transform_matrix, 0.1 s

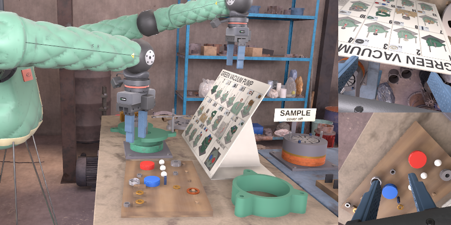R 531 -428 123, 0 1 -100, 60 80 1, 43. L 872 -147 298, 0 0 -100, 0 100 0, 110. Camera 508 -1324 389, 12 97 -22, 99 -11 3
right matrix: -0.799 0.601 -0.002 0.531 0.601 0.799 0.008 -0.428 0.006 0.005 -1.000 0.123; gripper: 0.043
left matrix: -1.000 -0.001 -0.002 0.872 -0.001 1.000 0.002 -0.147 0.002 0.002 -1.000 0.298; gripper: 0.110

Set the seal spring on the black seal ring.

right matrix: -0.739 0.674 0.002 0.526 0.674 0.739 -0.002 -0.469 -0.003 0.000 -1.000 0.086
left matrix: -1.000 -0.001 -0.001 0.872 -0.001 1.000 0.001 -0.147 0.001 0.001 -1.000 0.298
